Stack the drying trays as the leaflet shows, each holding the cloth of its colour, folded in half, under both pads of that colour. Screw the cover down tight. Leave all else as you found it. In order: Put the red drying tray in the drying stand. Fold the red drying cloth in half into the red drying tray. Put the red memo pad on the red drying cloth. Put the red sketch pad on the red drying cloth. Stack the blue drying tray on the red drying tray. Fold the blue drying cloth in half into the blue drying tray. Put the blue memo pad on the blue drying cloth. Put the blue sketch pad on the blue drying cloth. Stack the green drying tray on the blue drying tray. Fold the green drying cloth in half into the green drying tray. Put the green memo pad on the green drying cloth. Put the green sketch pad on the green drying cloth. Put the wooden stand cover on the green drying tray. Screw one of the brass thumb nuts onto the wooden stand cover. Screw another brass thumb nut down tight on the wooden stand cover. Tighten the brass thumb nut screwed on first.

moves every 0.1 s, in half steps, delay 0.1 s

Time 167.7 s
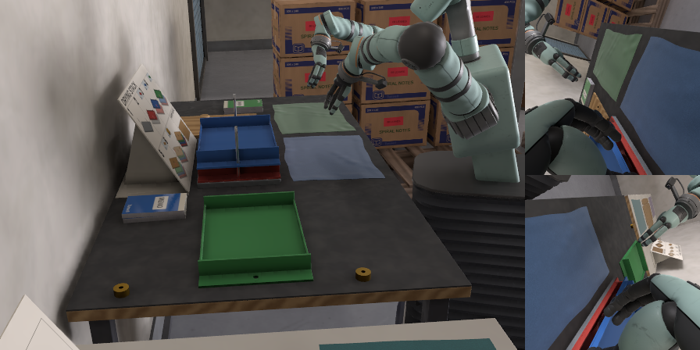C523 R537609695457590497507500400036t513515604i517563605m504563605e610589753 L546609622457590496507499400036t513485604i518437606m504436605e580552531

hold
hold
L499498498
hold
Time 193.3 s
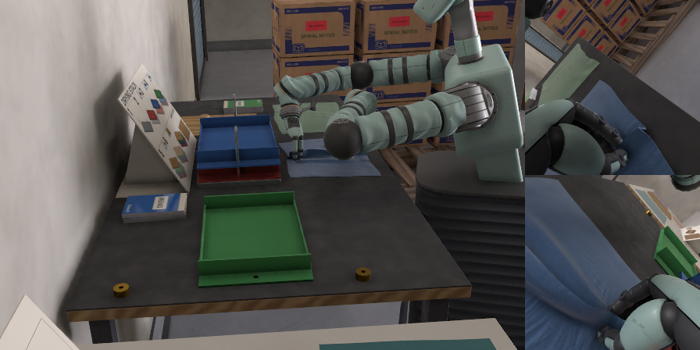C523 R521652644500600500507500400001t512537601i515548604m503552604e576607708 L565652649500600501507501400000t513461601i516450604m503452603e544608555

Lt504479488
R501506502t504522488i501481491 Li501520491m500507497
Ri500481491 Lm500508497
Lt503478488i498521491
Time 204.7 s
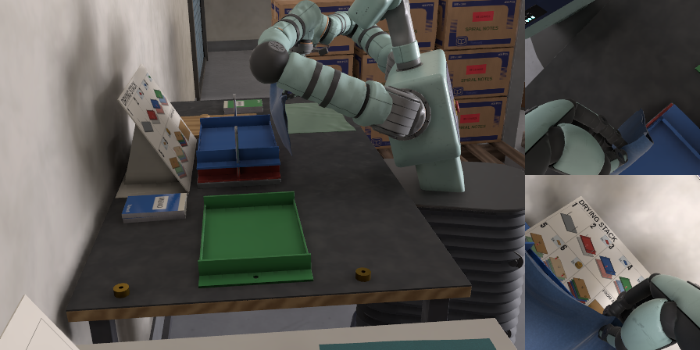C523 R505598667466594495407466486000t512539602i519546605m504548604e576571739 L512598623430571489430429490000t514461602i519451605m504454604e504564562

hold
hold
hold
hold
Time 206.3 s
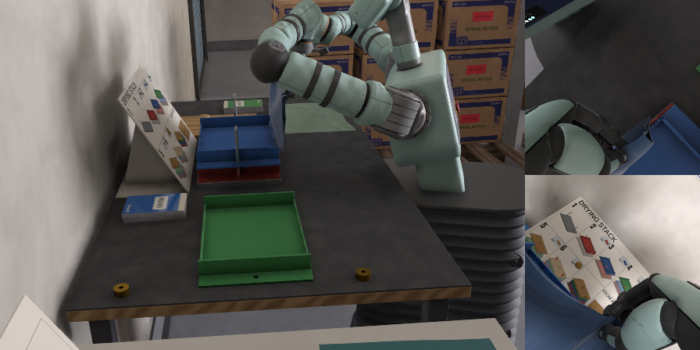C523 R506598667466594495407466486000t512539602i519546605m504548604e576571739 L512598623430571489430429490000t514461602i519451605m504454604e504564562

hold
hold
hold
hold
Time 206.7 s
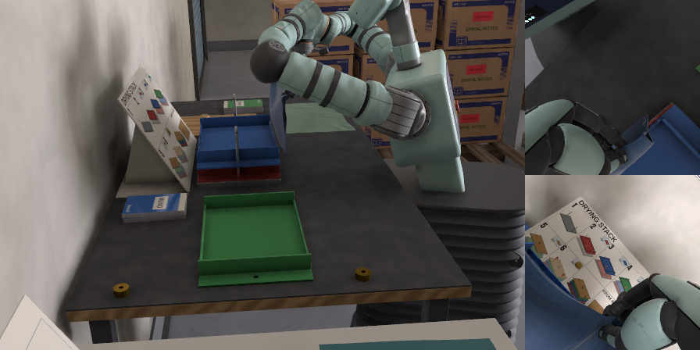C523 R506598667466594495407466486000t512539602i519546605m504548604e576571739 L512598623430571489430429490000t514461602i519451605m504454604e504564562

hold
hold
hold
hold
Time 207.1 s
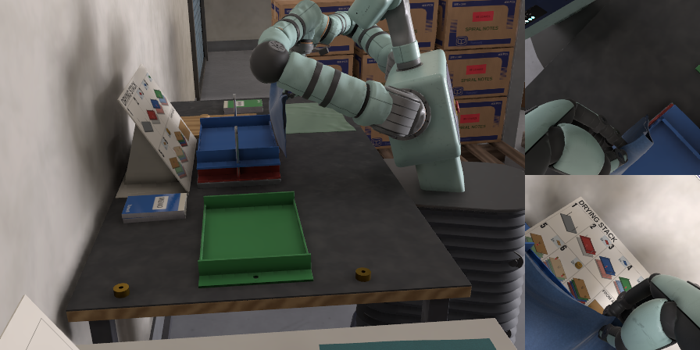C523 R506598667466594495407466486000t512539602i519546605m504548604e576571739 L512598623430571489430429490000t514461602i519451605m504454604e504564562

hold
hold
R501492497 L499492498
R496486498 L496486498
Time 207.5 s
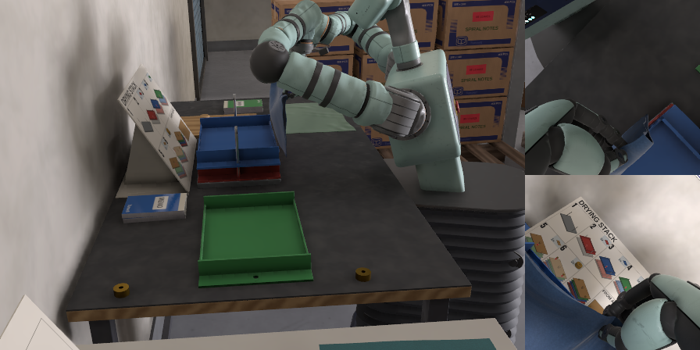C523 R506598667466594495407466486000t512539602i519546605m504548604e576571739 L512598623430571489430429490000t514461602i519451605m504454604e504563562

R493478497500502500500 L491480496500502500500
R489472498500504500500 L485472495500504500500
R483468496500504500500 L480468494
R476468496500504500500 L473468496501502502500
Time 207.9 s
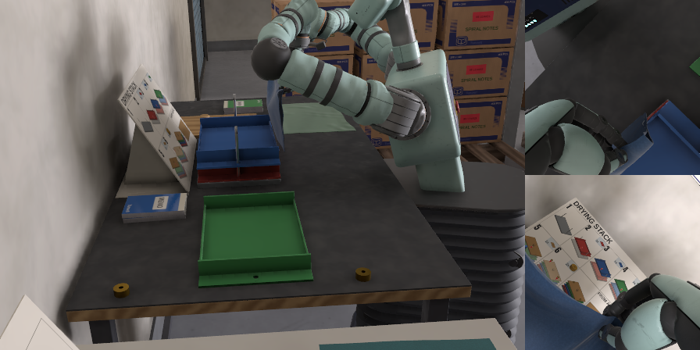C523 R503592667466594495407466488000t512539602i519546605m504548604e574568737 L509593623430571490430430491000t514461602i519451605m504454604e505561560

R465474497 L462474496501502502500e504492488
R455482496501502502500 L454482494500502500500e502496489
R446490494 L445490495
R439494494 L439496494e495512492
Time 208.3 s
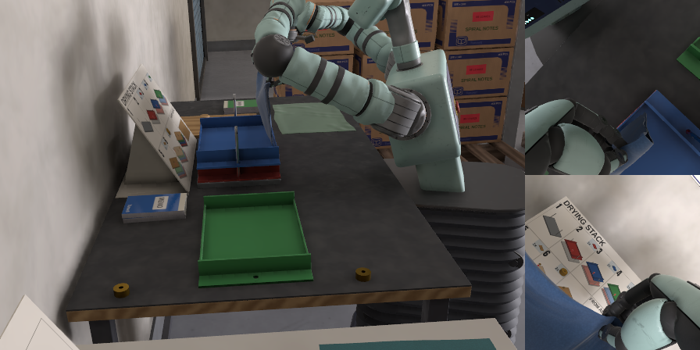C523 R493589666466594496407466489000t512539602i519546605m504548604e567568734 L498589622430571491429430492000t514461602i519451605m504454604e505560558

R436498493 L436498493e496510493
R436498493 L436496493e494512499
R436496493 L436496493
R436496493 L437498495
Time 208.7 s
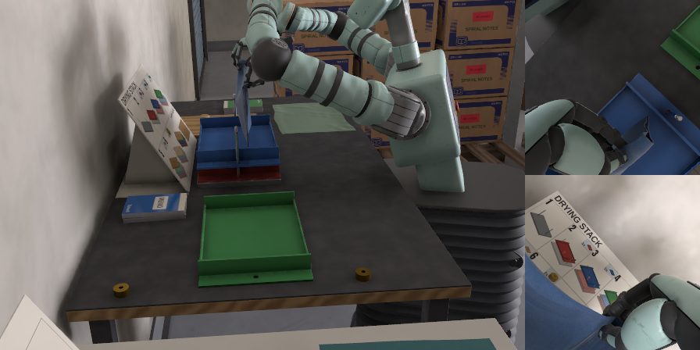C523 R478589665466594496407466489000t512539602i519546605m504548604e558571728 L483589621430571491429430492000t514461602i519451605m504454604e504562558

R436498493 L437498495
R435498494 L435498494
R436498496 L435498494
R437498495 L437498495
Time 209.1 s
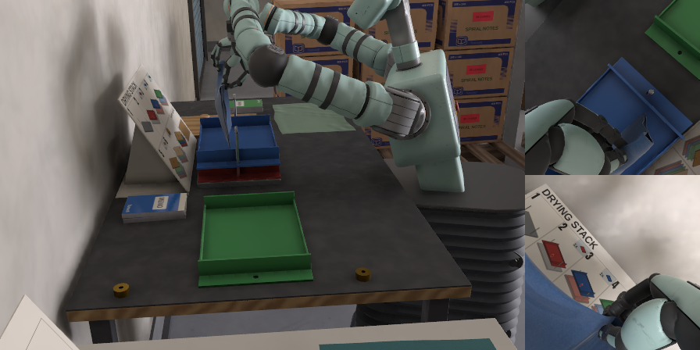C523 R463589664467594496406466489000t512539602i519546605m504548604e549573721 L468589620430571491429430492000t514461602i519451605m504454604e503566561

R439496494 L440496495
R441498493 L443498496
R449500495 L450502496
R460504497 L462506496
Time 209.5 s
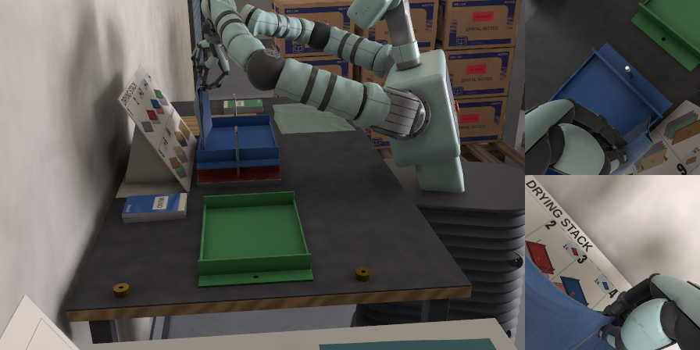C523 R450590663466594496407466489000t512539602i519546605m504548604e542575712 L455590619431571491429430492000t514461602i519451605m504454604e502569566

R475510497 L476508499
R486514500 L486512500
R493514500 L494516499
R499516498 L502516499
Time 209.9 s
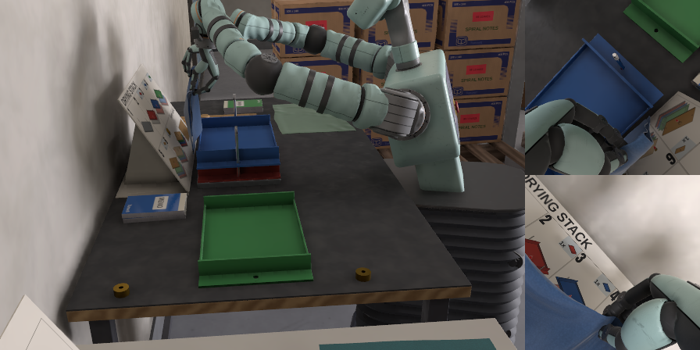C523 R445593663466594496407466489000t512539602i519546605m504548604e540578710 L450593619430571491429430492000t514461602i519451605m504454604e501572567

R506516498 L507514500
R513514501 L512514500
R520510502 L519512500
R524510501 L524510501
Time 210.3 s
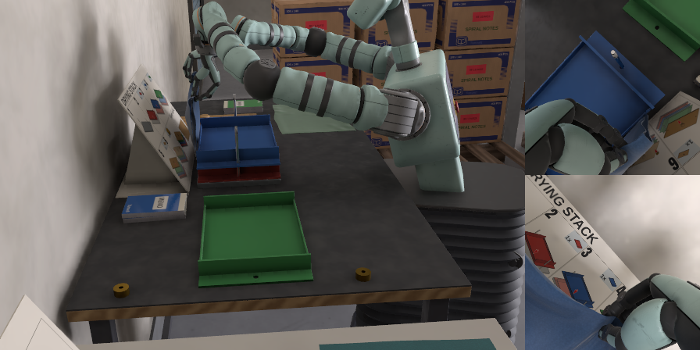C523 R447597663466594496407465489000t512539602i519546605m504548604e541580712 L452597619430571491430429492000t514461602i519451605m504454604e500575565

R526512500e510502515 L526510500502500499500
R527512502 L526512500502500496500
R529514501 L529514501500500493500
R529516501 L529516501500500493500e497516495
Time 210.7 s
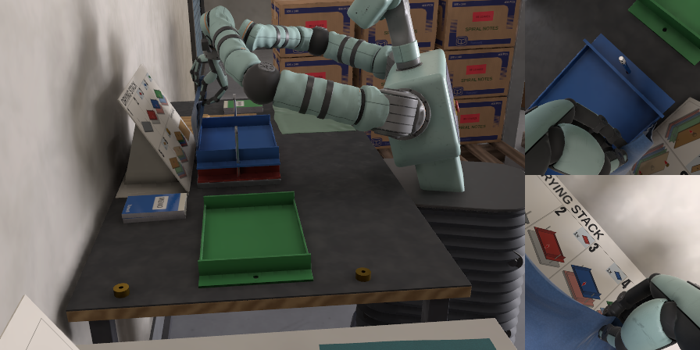C523 R452600663465594496407465489000t512539602i519546605m504548604e544580717 L458601619432572492428431491000t514461602i519451605m504454604e500576562

R529516501 L527516502500500493500e496518498
R530516502 L529516501500500493500
R530516502 L532514501500500493500
R532516501 L532516501502500492500
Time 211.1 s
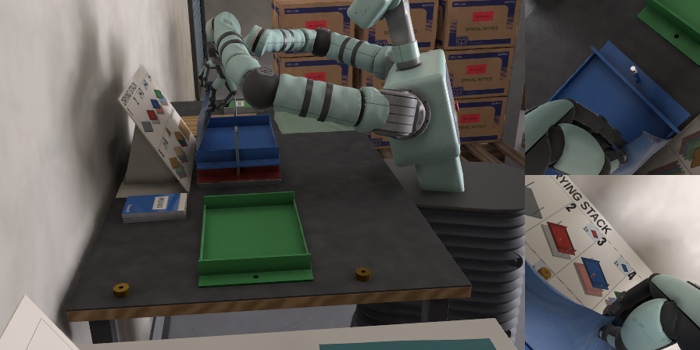C523 R458605664465594496407465489000t512539602i519546605m504548604e547582721 L464605620435576492425435491000t514461602i519451605m504454604e499578560

R532518501 L529516501502500492500
R532518501 L529516501500500493500
R532516501 L532516501501500494500
R532516501 L532518501501500494500
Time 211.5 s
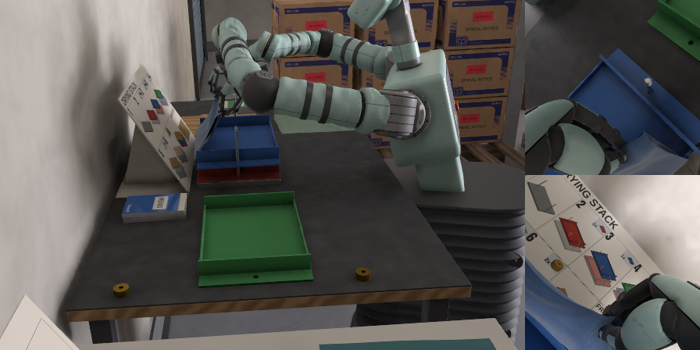C523 R465609664465594496407465489000t512539602i519546605m504548604e550583725 L470609620439579493422439490000t514461602i519451605m504454604e499580558

R532518501 L531518499500500493500
R530518502 L529518501500500493500
R531518499 L529518501500500493500
R529518501 L529518501502500492500
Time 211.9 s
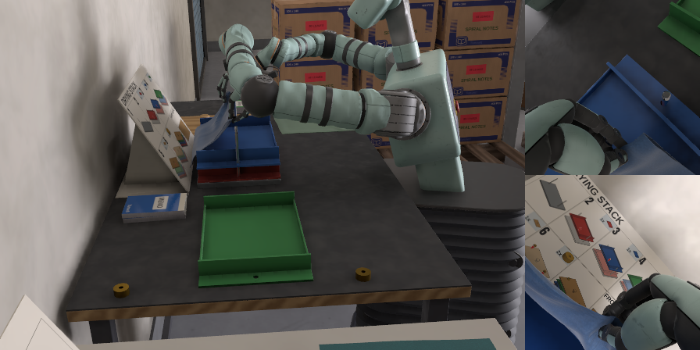C523 R471614665465594496407465489000t512539602i519546605m504548604e553585729 L477614621443582493419443490000t514461602i519451605m504454604e498582556

R529520501 L529518501502500492500
R529522501 L527520502502500492500
R529520501 L527520502501500490500m500508496
R529520501 L526520500501500490500
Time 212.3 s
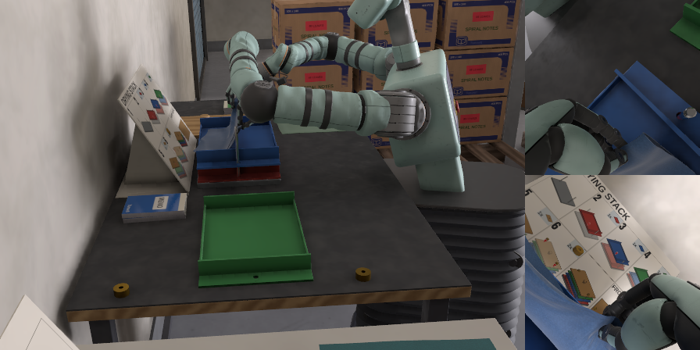C523 R477619665465594496407465489000t512539602i519546605m504548604e556588731 L483619621449586494415448490000t514461602i519451605m504454604e498585555

R527520502 L526520500502500492500
R527522502 L526520500502500492500
R526520500 L526520500501500490500
R526520500 L524518501501500490500
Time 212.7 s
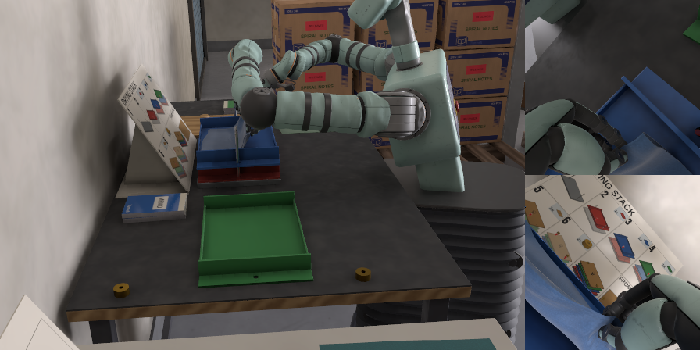C523 R483624665465594496407465489000t512539602i519546605m504548604e558590734 L488624622454589495412454489000t514461602i519451605m503454604e498588554

R524520501e509506506 L523520499501500490500
R522520500 L523520499501500490500
R522518500499500498500 L522518500502502492500
R522518500 L519518500501500490500
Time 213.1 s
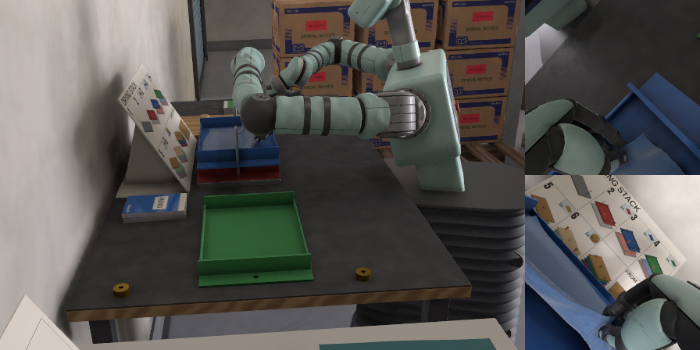C523 R488629666466594496407466489000t512539602i519546605m504548604e561592736 L493630622461592496409460489000t514461602i519451605m503454604e498592554

R521516499 L519516500501500490500
R519516500 L517514501501500490500
R516512499 L514510500501500490500
R513510499 L512510500502500492500
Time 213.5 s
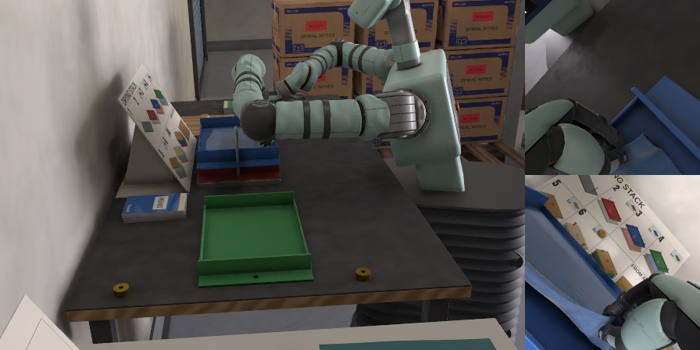C523 R491633666466594496407466489000t512539602i519546605m504548604e562594737 L497633622468595496406468489000t514461602i519451605m503454604e497595554

R509506499 L509506499501500494500
R507502500 L506502498501500497500
R504500500 L503500498501500497500
hold
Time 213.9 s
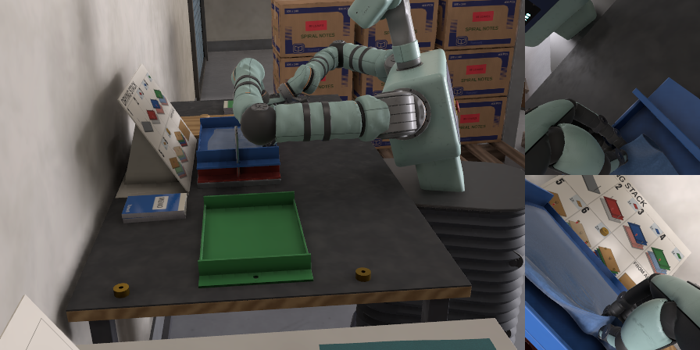C523 R493635666466594496407466489000t512539602i519546605m504548604e563595737 L498635622471596496405471489000t514461602i519451605m503454604e497597554

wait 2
Rt504522488i497481490m500493497 Lt503478488i497520491m500507497
R502496499t502510495i498489495m500496499 L502496499t501490496i498512495m500503499
Rt501493501i499502499m499503501 L502494499t499506501i498500499m500495501
R502494499t500487502i499506500m500505501 L502492499t499512502i499496500m500493501
